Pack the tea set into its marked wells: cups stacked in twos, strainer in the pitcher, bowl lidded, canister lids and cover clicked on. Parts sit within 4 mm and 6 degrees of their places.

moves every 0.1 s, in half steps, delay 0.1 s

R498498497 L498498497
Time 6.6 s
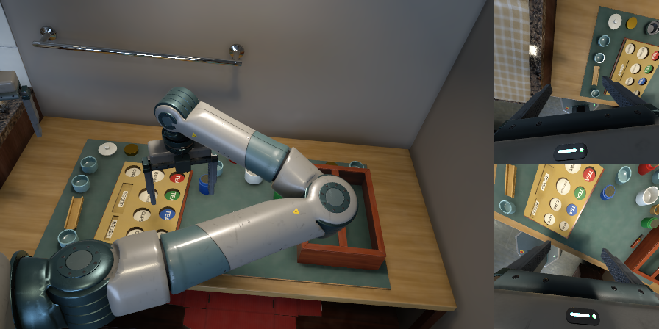C547 R476703403500600500596500527128e548656363 L367691433500600500596500527128e296638387

B499496500
B496486500
B493472500
R508500498 B490459500
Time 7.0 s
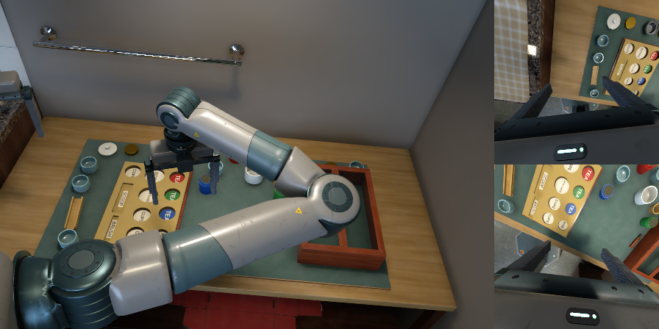C547 R478703403501600500596500527128e550656362 L369691433501600500596499527128e298638387

B487450500
B486446500
B486446500
B487450499
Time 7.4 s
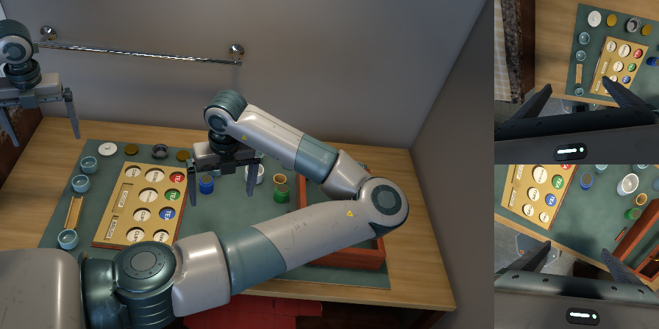C547 R503703403500600500596500527128e571656363 L394691433500600500596500527128e319638388

B489458500
B492469500
B496482500
hold
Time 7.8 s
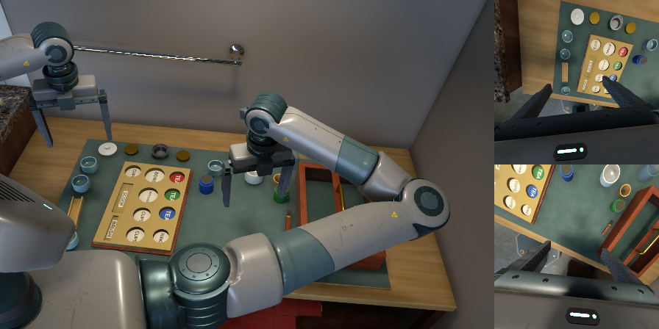C547 R520703404499600500596501527128e590656364 L411691433500600500596501527128e338638388

hold
hold
hold
hold
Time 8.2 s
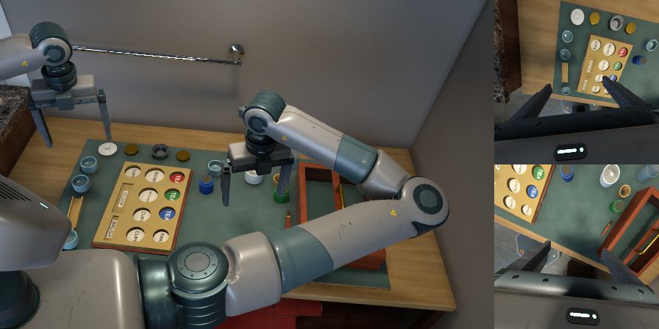C547 R519703404500600500596500527128e591656364 L409691434500600500596500527128e339638388

hold
hold
hold
hold
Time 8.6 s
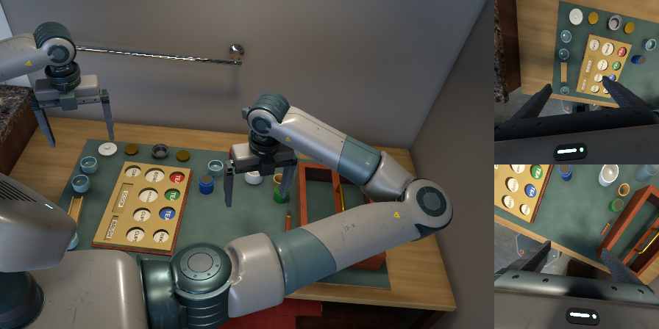C547 R520703404500600500596500527128e592656363 L411691434500600500596500527128e340638388

hold
L501498497
hold
hold
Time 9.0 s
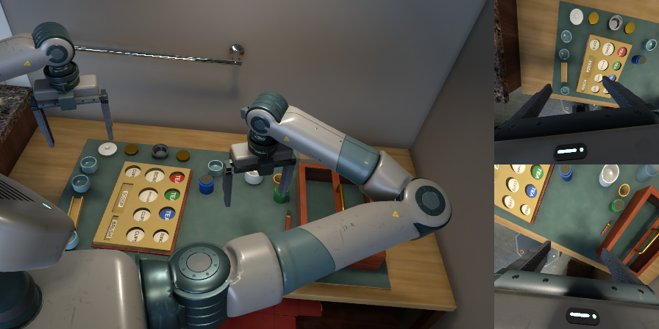C547 R520703404500600500596500527128e591656363 L411691434500600500596500527128e340638388

R517502513502506499500 L476498495
R537506531504512500500 L452498494
R568512555505520501500 L417498489
R591516574508526502500 L388498487
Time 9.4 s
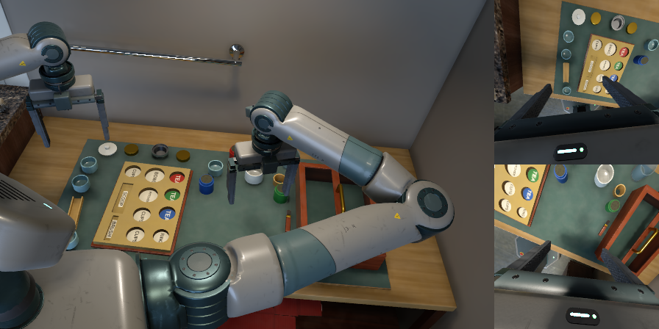C547 R523704407500600501597500523128e592656362 L407691433500600500596500527128e338638387

R610520591510532501500 L366498486
R622522600512536500500 L355500486
R628526606512538497500 L349500485
R631528608512540497500 L348500483
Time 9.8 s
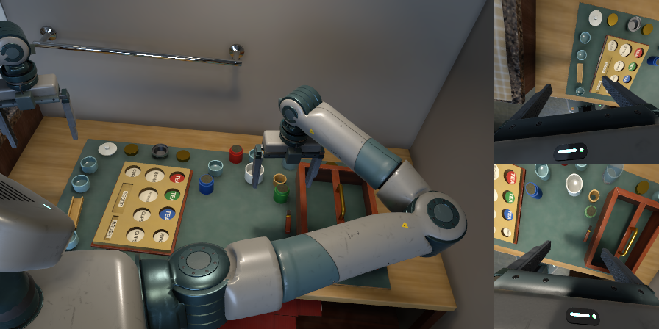C547 R540707421499600505600501506128e595655354 L386691432500600500596500527128e323640380

R633530607514540496500 L347498481
R634532609514540496460 L346498484
R633534607514538496460 L346498484e419506427
R633538607513538495460 L346498484
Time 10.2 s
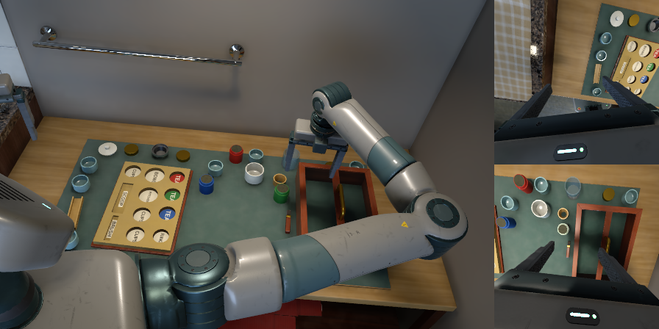C547 R561713439501599511599501484095e595655353 L362691430500600500596500526128e307642369

R633540607513538495472 L352498486
R633542607513540495500 L364498486
R634544609513540495500 L390500486
R631548608512540493500 L418500488
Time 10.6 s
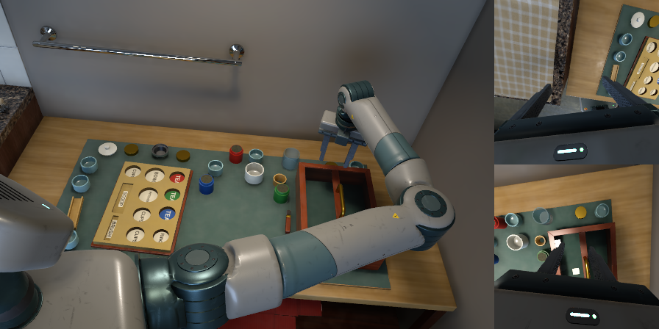C547 R582719456506599516593501464060e593658360 L339691428500600500596500527128e296643358

R627554604511538491500e457528588 L451498492
R618558593511534491500e452530591 L475498496
R596564576509528492500
R570568556508520493500
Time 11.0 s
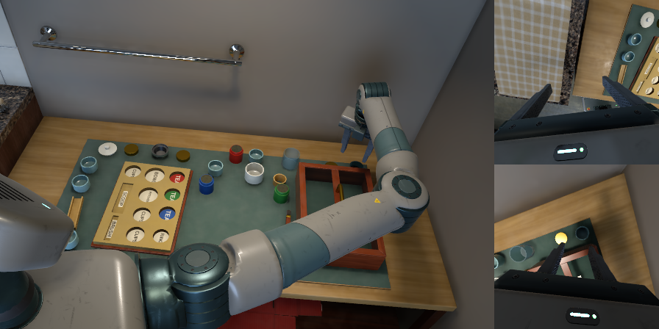C547 R603729472512597519584500446060e587663373 L331691427500600500596500527128e292644354

R541572534506512494500
R519568517
R506552506
R500532500502502499500
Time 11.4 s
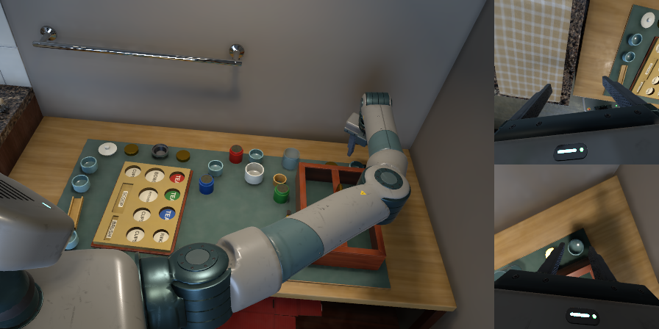C547 R610740478515597520580500440060e582667381 L331691427500600500596500527128e292644353

R499516498
hold
hold
hold
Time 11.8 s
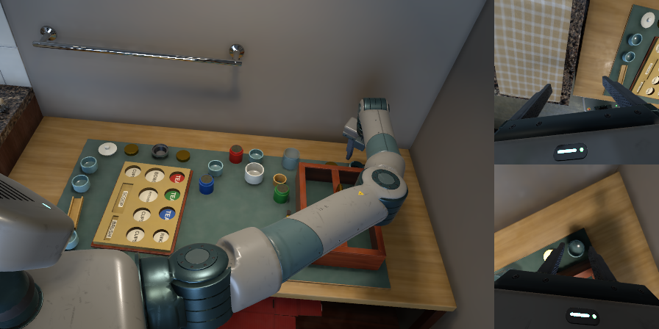C547 R610744478516597520580500440060e581669381 L331691427500600500596500527128e292644353

hold
hold
hold
R497492495 L497498495
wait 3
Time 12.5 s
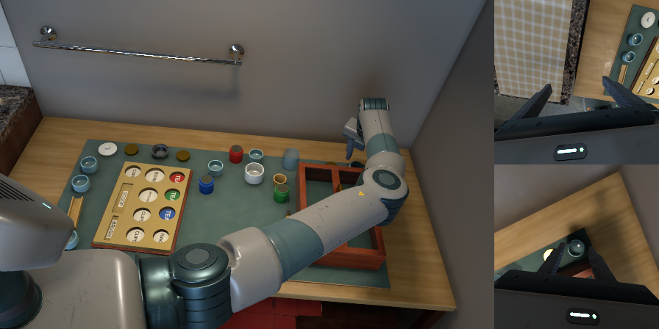C547 R610743478516597521580500439060e581669381 L331691427500600500596500527128e292644353

L500498496
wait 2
R498518497 L498498497
R498538497
R498546497
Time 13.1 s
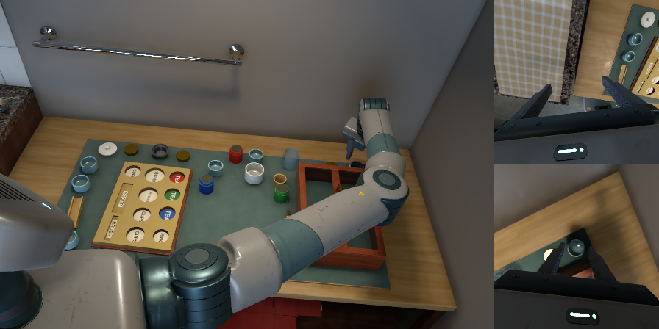C547 R610744478516597521580500440060e581669381 L331691426500600500596500527128e292644353

R499536498
R499520498
R497508499500500500460
R496500498500500500460
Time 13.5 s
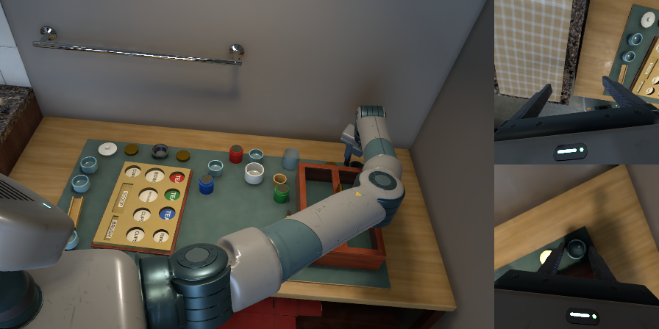C547 R610750478516597520580500439060e580671382 L331691427500600500596500527128e292644353

R498498497500500500460
R499498498500500500490
R499498498500500500490
R499498498500500500490
R499494498
R499474498
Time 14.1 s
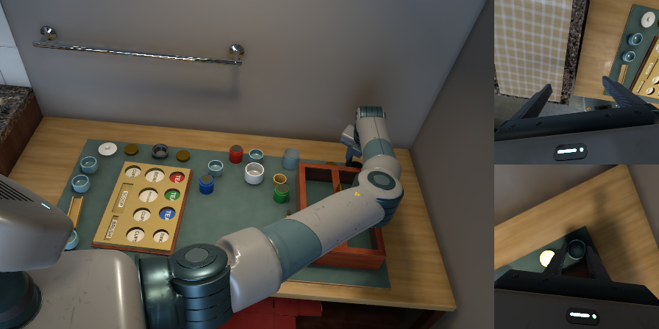C547 R610751478516597520580500440046e580672382 L331691426500600500596500527128e292644353

R499448498
R498418497
R494398494
R477386488
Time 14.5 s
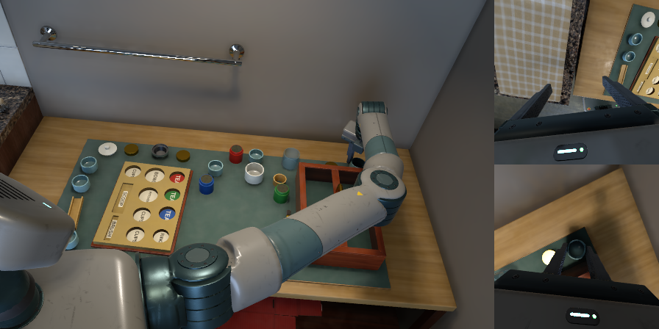C547 R610745478516597520580500440046e581669381 L331691427500600500596500527128e292644353

R452384482
R418398472
R390414460
R366434451
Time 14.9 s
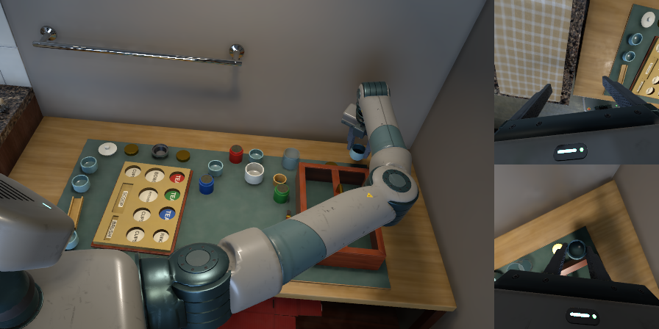C547 R604728476516597521580500439046e584664377 L331691427500600500596500527128e292644353

R355450447
R346466445
R345480446
R344492444
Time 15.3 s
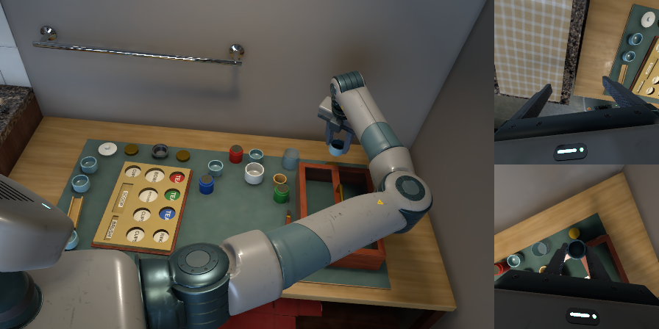C547 R582719469517596521580500439046e588661371 L331691426500600500596500527128e292644353

R344498444
R343504442e488504523
R343508442
R341514443
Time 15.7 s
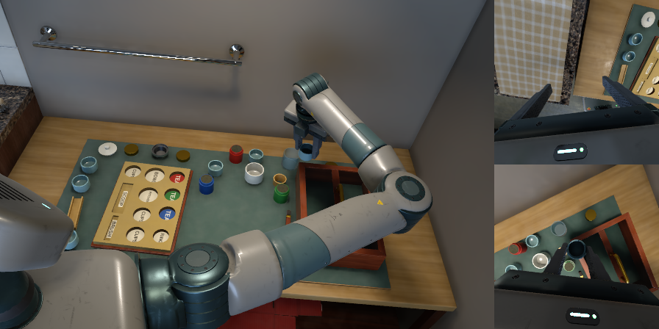C547 R558718461517596521580500439046e587661372 L331691427500600500596500527128e292644353

R342518445
R342520445
R344522444
R344522444e437526582
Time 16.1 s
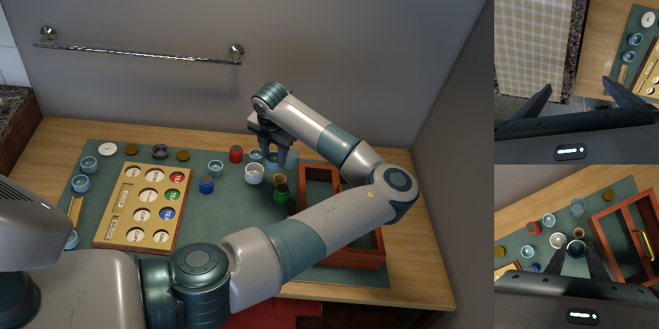C547 R533720452516596521580500439046e583664379 L331691427500600500596500527128e292644353

R344524444e428526587
R345524446
R345524446
R346524445e396530594
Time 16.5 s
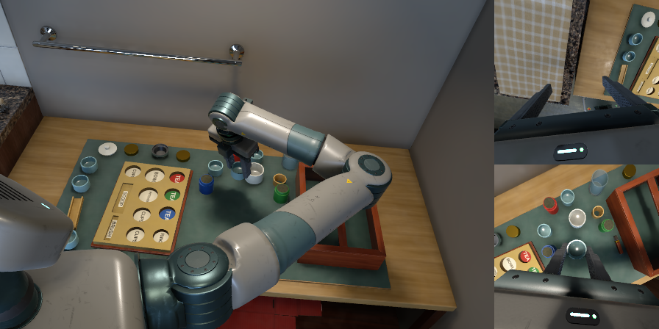C547 R508724444516597521580500439046e573668392 L331691426500600500596500527128e292644353

R346526445e388514594
R346526445e375492595
R346524445e367472593
R346524445e357472587
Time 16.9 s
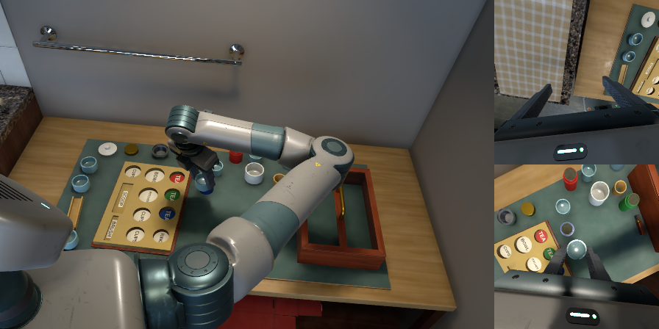C547 R483729436516597521580500439046e556671407 L330691427500600500596500527128e292644353

R349524445e351472579
R355526447e349490566
R366526451e351488554
R390528460e379488539
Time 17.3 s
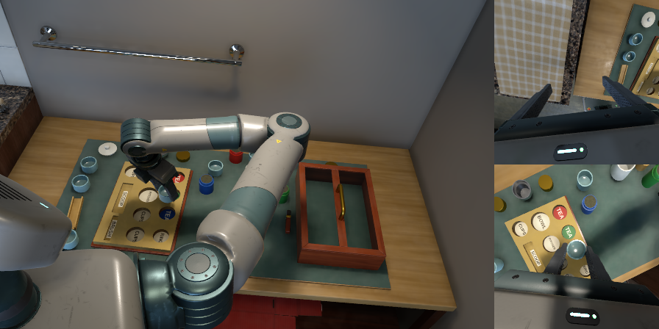C547 R459733427516597520580500439046e532667421 L330691426500600500596500527128e292644353

R420526471e410490525
R454526481
R478524490
R494524494
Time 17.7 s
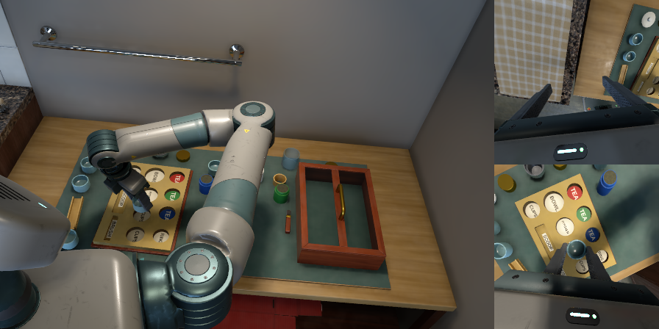C547 R444738422516597520580499439046e516665426 L330691426500600500596500527128e292644353

R501522497
R501518497
R502514499
hold
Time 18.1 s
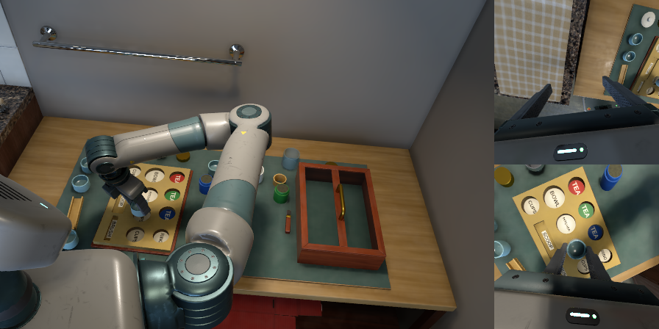C547 R443742422516597520580500439046e514668426 L330691426500600500596500527128e292644353

R502504499
hold
hold
hold
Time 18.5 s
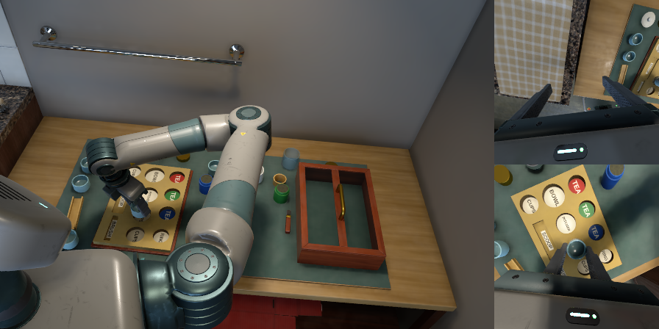C547 R443743422516597520580500440046e515669426 L330691426500600500596500527128e292644353

hold
hold
R503498498
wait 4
R503504501
R505506501
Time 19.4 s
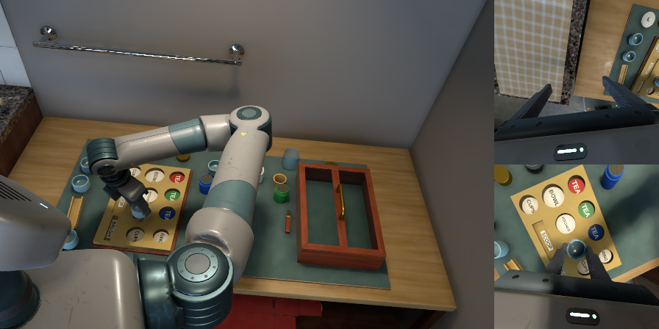C547 R443743422516597520580500440046e515669426 L330691426500600500596500527128e292644353

R505506501502500499500
hold
R502500499
hold
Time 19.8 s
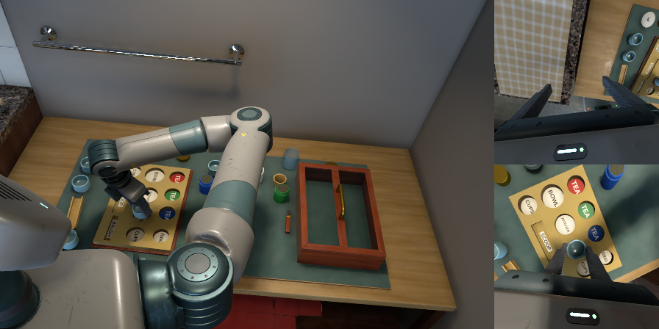C547 R443744422516597521580500440046e515669426 L330691426500600500596500527128e292644353

hold
R499498498
R499500498
R499510498
R499520498
R501524497
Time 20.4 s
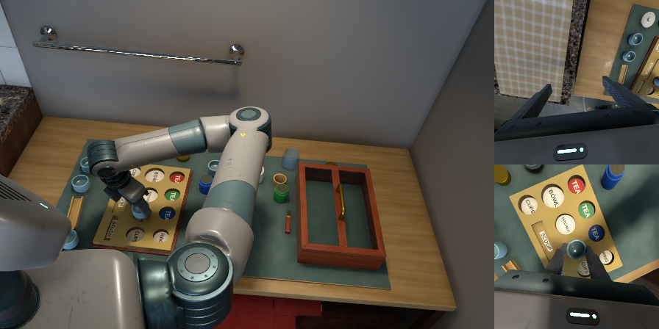C547 R443745422516596521580500440046e515670426 L330691426500600500596500527128e292644353

R501522497
R502514499
hold
R502502499
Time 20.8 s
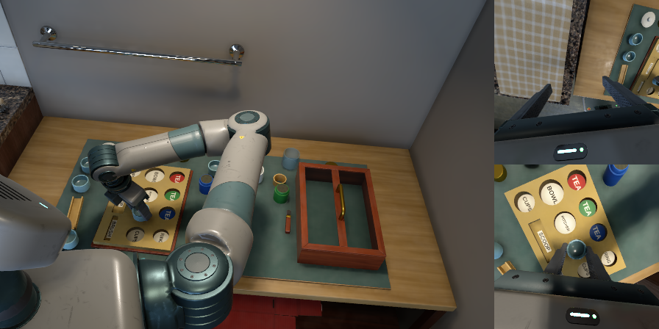C547 R443749422516596521580500439046e514672426 L330691426500600500596500527128e292644353

hold
hold
R502500499500500500510
hold
hold
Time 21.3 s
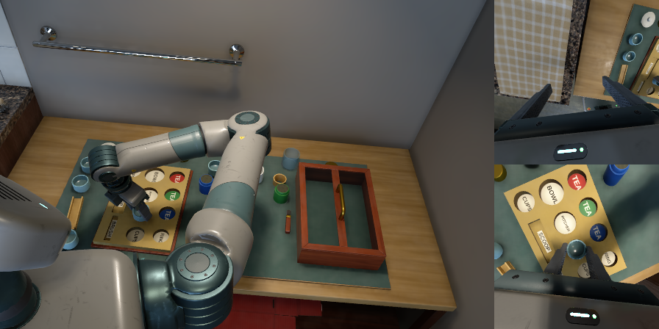C547 R443749422516596521580500440046e514672425 L330691426500600500596500527128e292644353

hold
R501488497
R501468497
R510450497500508500500
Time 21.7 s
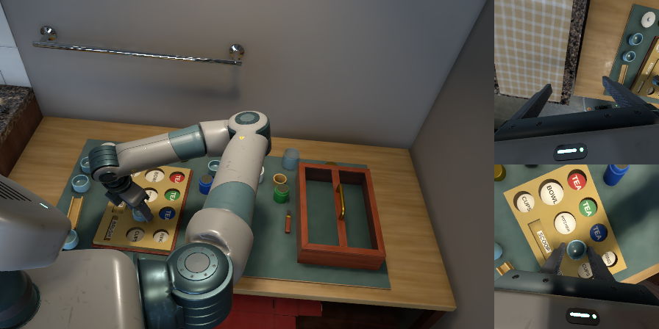C547 R443749422516596521580500440056e514672425 L330691426500600500596500527128e292644353

R524444497498524501500
R547446498497548502500
R570454496498574504500
R590460495499594505500
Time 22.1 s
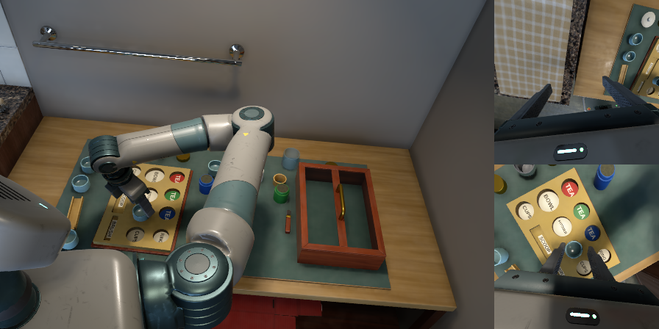C547 R446741422518597518573500431056e517668425 L330691426500600500596500527128e292644353

R601468494497608507500e592486471
R605474493497614507500
R605478493497618507500
R605482493500620507500
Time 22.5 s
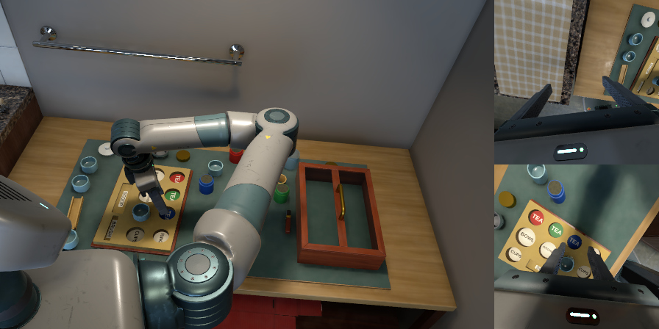C547 R461736422521598506526500403056e531666421 L330691426500600500596500527128e292644353

R606486495501620506500
R605488496503620505500
R603490497503620505500
R601492498505620504500e612490418
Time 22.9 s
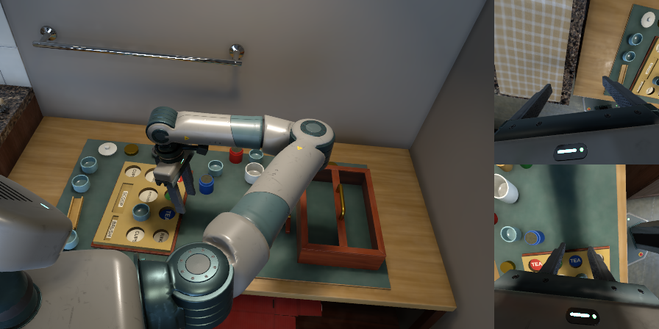C547 R478733421516598493460500408056e550666412 L330691426500600500596500527128e292644353

R602494500507618503500e604490413
R602496500507618503536e600488406
R603496502508618502500e595490402
R603498502508620502500e587490400
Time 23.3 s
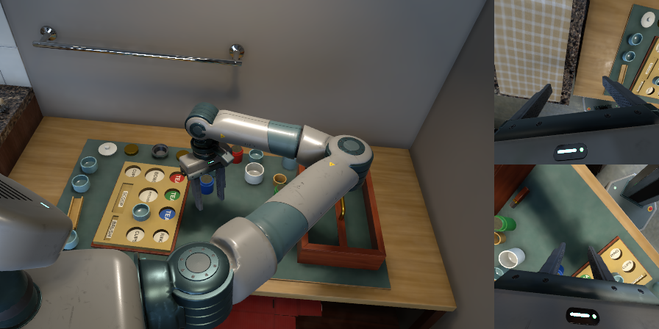C547 R494732421507599488412500452056e568664397 L330691426500600500596500527128e292643353

R603500502509620499500e577486403
R603502504508620498500
R603504504508618498500
R604506503507618496500
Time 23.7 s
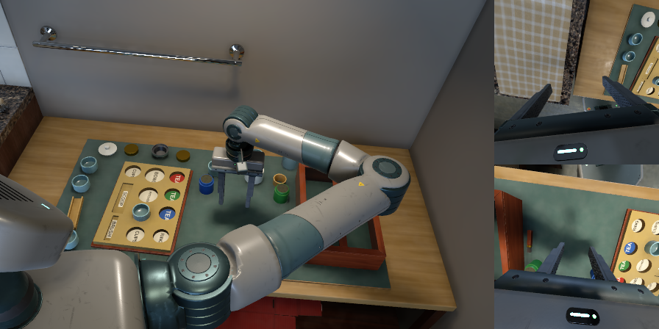C547 R511733422499600491401500517077e582662381 L331691426500600500596500527128e292644353

R607508504507618496500
R607512504506620494500
R607516504505620492500
R604522503505616492500
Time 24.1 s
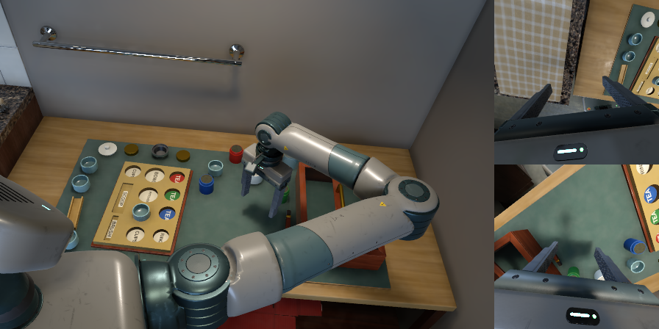C547 R527734423496600496433500574092e590660366 L331691426500600500596500527128e292644353

R600528504504610491500
R587536502502596492500
R567542500501576495500
R546544499501550497500
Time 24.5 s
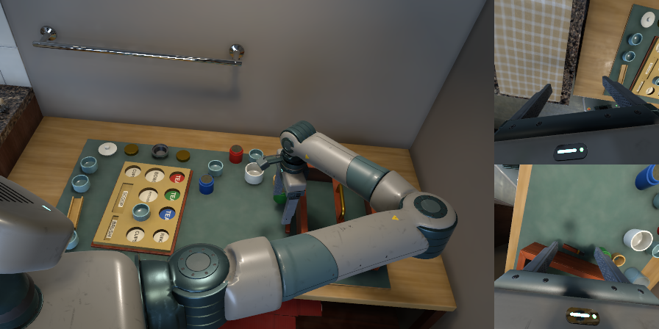C547 R544739424499600500488500599092e594659356 L331691426500600500596500527128e292644353

R525544499501528497500
R511536498
R503526498
R499516498
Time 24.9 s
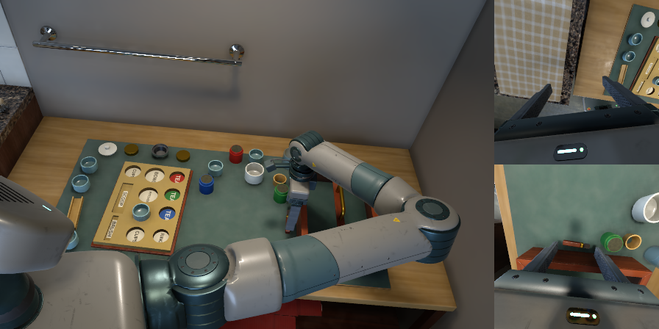C547 R550746424500600500510500599092e595659354 L331691426500600500596500527128e292644353

hold
hold
hold
hold
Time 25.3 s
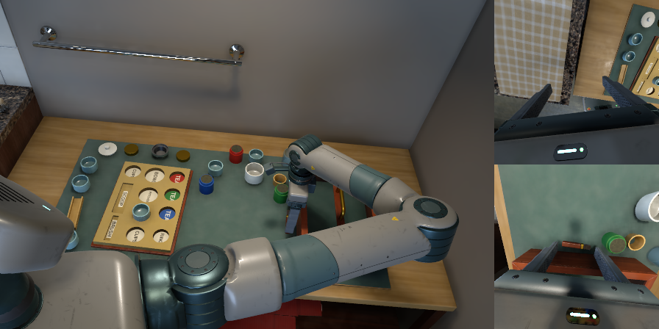C547 R550748424500600500511500599092e595659355 L331691426500600500596500527128e292644353

hold
hold
R496496498
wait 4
R496514498500502500500
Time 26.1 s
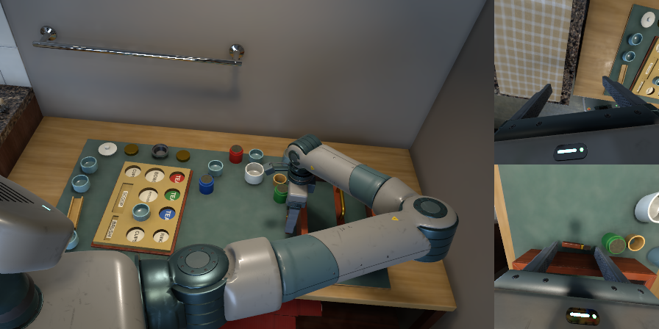C547 R549748424500600500511500599092e595659355 L331691427500600500596500527128e292644353

R493530497
R495536496500504500500
R498530497
hold
